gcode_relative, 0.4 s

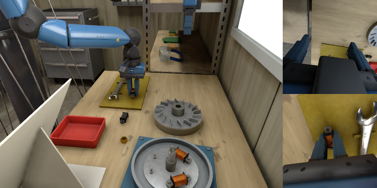R 410 -17 33, 0 0 -100, -100 -1 0, 18. L 617 165 254, 0 0 -100, 0 -100 0, 94. Base. Camera 562 -695 424, -15 85 -50, 99 16 -2

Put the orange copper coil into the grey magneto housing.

T1 G91 G1 X11.3 Y-32.3 Z36.7 A0.0 B-0.1 C-0.5 S0.1
